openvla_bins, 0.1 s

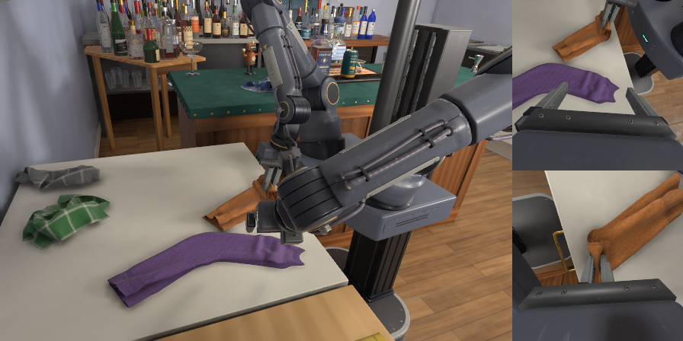R 34 44 925, -26 87 42, -92 -9 -38, 10. L 48 109 653, -10 32 94, 99 -1 11, 110. Base. Camera 1301, 4 -87 -49

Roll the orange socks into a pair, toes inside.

128 126 126 132 130 118 13 133 129 129 128 122 124 255 128 128 128
